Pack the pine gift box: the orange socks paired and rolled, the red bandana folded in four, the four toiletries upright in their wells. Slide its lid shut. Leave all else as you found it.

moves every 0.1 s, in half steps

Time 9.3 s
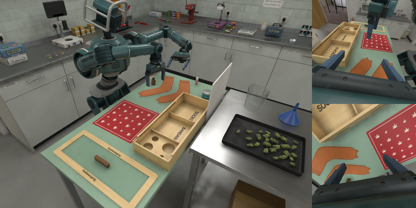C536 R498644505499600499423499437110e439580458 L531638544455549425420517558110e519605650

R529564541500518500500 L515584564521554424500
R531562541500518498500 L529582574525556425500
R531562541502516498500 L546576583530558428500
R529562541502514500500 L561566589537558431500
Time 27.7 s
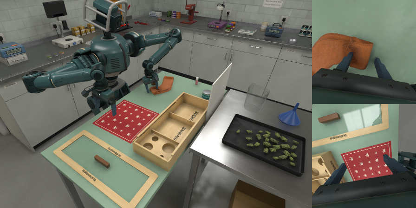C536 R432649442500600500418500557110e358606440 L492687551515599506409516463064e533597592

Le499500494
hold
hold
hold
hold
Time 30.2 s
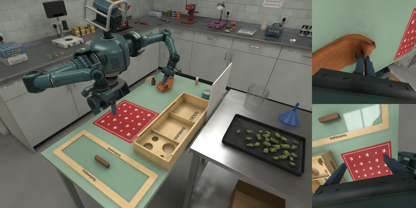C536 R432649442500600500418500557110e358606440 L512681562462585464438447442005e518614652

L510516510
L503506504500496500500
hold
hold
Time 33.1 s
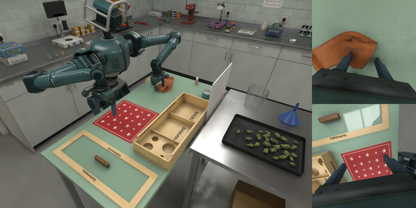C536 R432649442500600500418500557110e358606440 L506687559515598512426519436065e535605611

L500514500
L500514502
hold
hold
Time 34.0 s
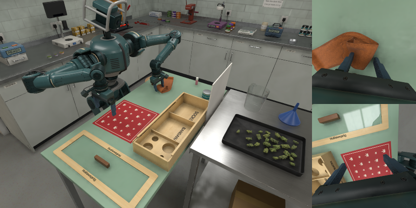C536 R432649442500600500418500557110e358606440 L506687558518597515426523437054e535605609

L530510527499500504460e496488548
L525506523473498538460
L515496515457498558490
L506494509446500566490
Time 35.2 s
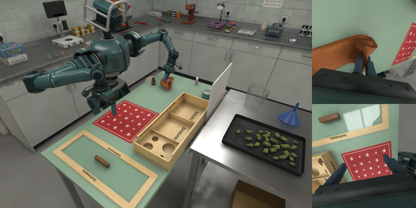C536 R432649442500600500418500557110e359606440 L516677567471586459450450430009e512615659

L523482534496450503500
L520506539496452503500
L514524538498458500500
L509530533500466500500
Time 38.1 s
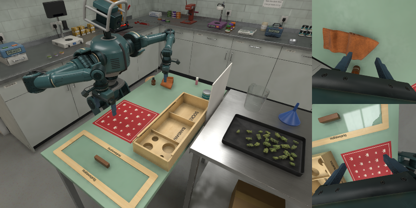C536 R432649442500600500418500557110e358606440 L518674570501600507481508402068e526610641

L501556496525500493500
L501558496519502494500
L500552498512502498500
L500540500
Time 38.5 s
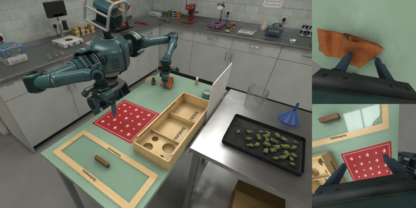C536 R432649442500600500418500557110e358606440 L518686569504598520481521404068e531613629

L500530500
L500518500
L500514500500500500500
hold
hold
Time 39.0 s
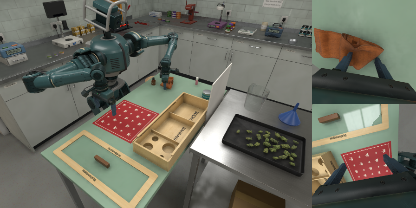C536 R432649442500600500418500557110e358606440 L518687569504598519481520404066e532614629

hold
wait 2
L503514516518500496460e508494470
L506512527525500495460e509492465
L507510533496500503460e485496546
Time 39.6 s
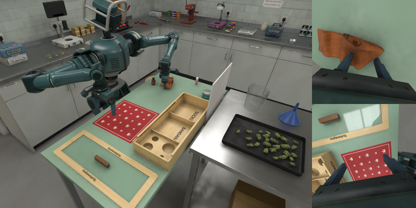C536 R432649441500600500418500557110e358606440 L518686569506597525481526405058e533612625

L506506538456498513490e443508638
L504498528430498516490
L499496516424500518490
L500500512424500518490
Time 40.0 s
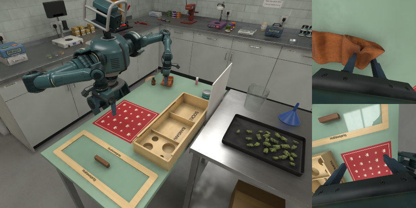C536 R432649442500600500418500557110e359606440 L519685575497598483481482403038e514615657

L500504508440500514490
L499508506463500508490
L501498506481500506490
L505484513491500504490
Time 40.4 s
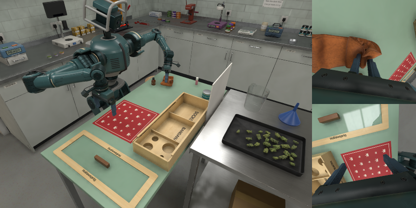C536 R432649442500600500418500557110e358606440 L520683577491588454483453413018e497617670

L511466522492500502491
L514450530494500501492e456510523
L516448538494500501500e451516522
L517458543
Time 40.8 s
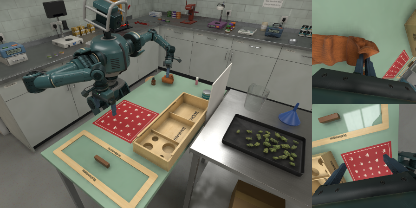C536 R432649442500600500418500557110e358606440 L522674584491586450483449415007e488619674

L516484548496500501500
L514512550
L512530549
L509538545
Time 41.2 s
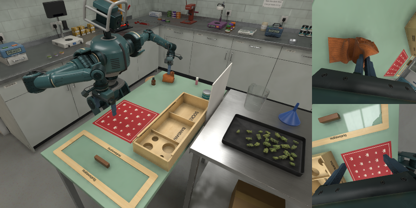C536 R432649442500600500418500557110e358606440 L525675594490585449483448416007e480620677

L508534539e477506507
L506528531e484510503
L504518520e492502502
Le498498500
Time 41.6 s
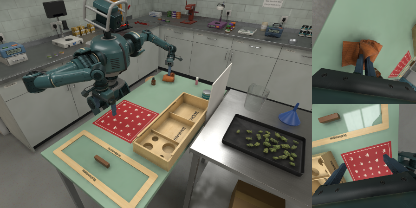C536 R432649442500600500418500557110e358606440 L526681601490585449483448416007e476621678

hold
hold
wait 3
L501492504506498501540
L502482508512498500540
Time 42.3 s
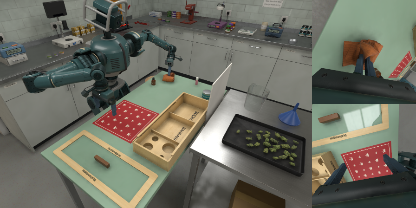C536 R432649442500600500418500557110e358606440 L526680602490586450484449415010e476621678

L503478514520500496540
L504476518525500495540
L503472514529500494540
L501466506529500494540
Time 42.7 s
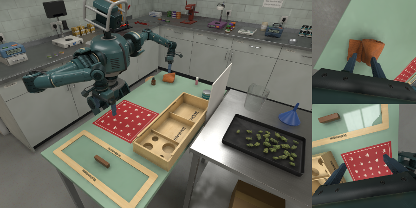C536 R432649442500600500418500557110e358606440 L527675605494594466483466408046e479618678

L498472492525500495540
L496480478522500496540
L493480467524500495540
L492476463527502494537
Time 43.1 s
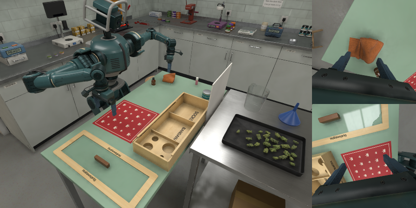C536 R432649442500600500418500557110e358606440 L526669601497599484482484403082e489616674

L494480473527502494500
L497488484522500496500
L499494494512500498500
hold
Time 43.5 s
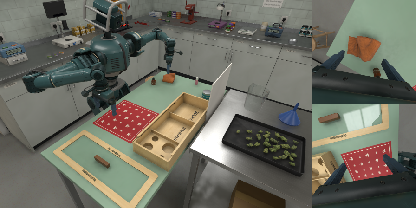C536 R432649442500600500418500557110e358606440 L525666597500600500482500402110e501615668

hold
hold
hold
L498516492506500499460
L494534483514500497460
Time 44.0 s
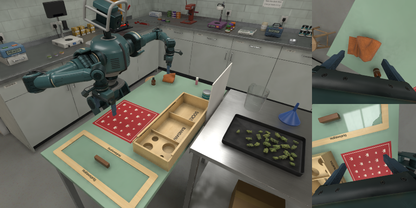C536 R432649442500600500418500557110e358606440 L525667596500600502482502402109e503615667

L490552471522500496460
L489562466525500495468
L490566471522500496500
L494562481514500497500
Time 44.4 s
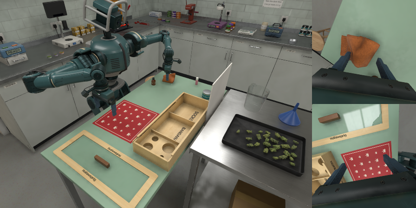C536 R432649442500600500418500557110e358606440 L523680590503598519482519404072e517616654

L496550491506500499500e524508467
L499538496
L500520498
L500514500500500500500
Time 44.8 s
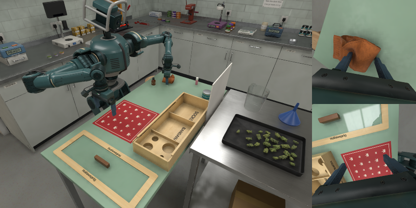C536 R432649442500600500418500557110e358606440 L523687588504598521482522404067e520617650

hold
hold
hold
L503514516518500498460
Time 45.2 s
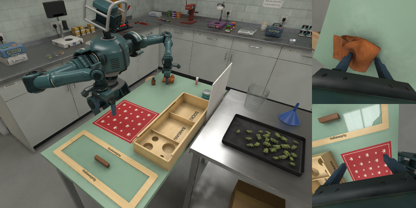C536 R432649442500600500418500557110e358606440 L523687588504597522482523404067e520617650

L506512527527500494460
L507512533495500503460
L506508538448498515490
L502498528420498520490
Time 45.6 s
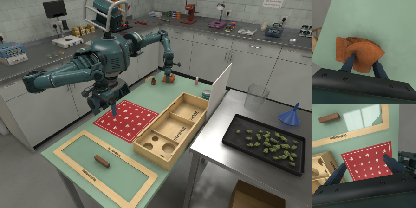C536 R432649442500600500418500557110e358606440 L524686593500600503482503402049e512617659

L499494516410500521490e340486617
L502496512418500517490e361494580
L504500507443498510490e416500540
L503500505471498506490e462502516
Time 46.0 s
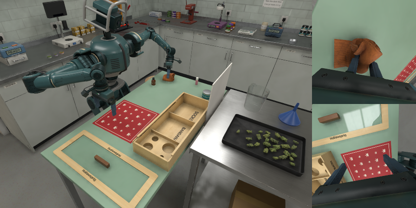C536 R432649442500600500418500557110e359606440 L524684596492589456483455412026e484615676

L504490509487500505490
L506474519492500502490
L508456529494500501490
L508448537496500501491
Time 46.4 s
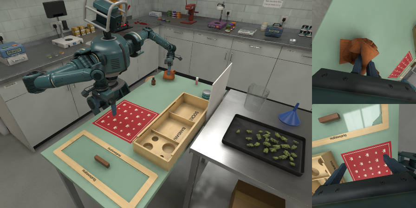C536 R432649442500600500418500557110e359606440 L525677601490587451484450415013e478615678

L510452541496500501493e461506510
L511470545496500501494e469510506
L510498549496500501494e471508506
L510522549
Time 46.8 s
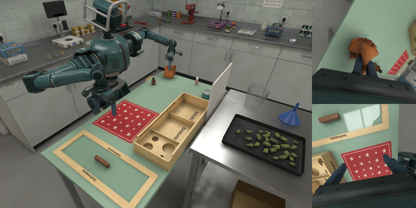C536 R432649442500600500418500557110e358606440 L527673611490585449485448416012e471617679

L510532547
L508534541
L507530533
L505522524
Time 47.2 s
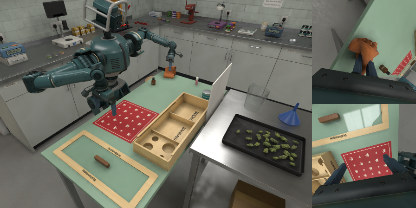C536 R432649442500600500418500557110e358606440 L529680619490585449485448416012e469617680

L503512514
hold
L500500500
hold
L500496500502500500540
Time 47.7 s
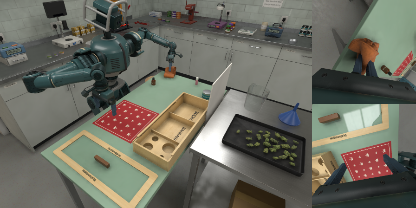C536 R432649442500600500418500557110e358606440 L529681620490585449485448416012e469616680

L503488504508502498540
L504480509513502495540
L503476516519500494540
L503474516525500495540e502492500
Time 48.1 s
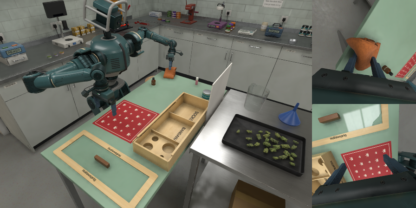C536 R432649442500600500418500557110e358606440 L530677622492590457483457412045e468615680

L502470512529500494540
L502468502529500494540
L498474488524500495540
L495480476522500496538
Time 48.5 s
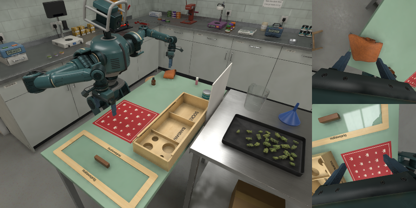C536 R432649442500600500418500557110e359606440 L530670623496597477482476405081e471612679

L493480467525500495500
L493478465527500494500
L495484476525500495500
L498490490520502496500
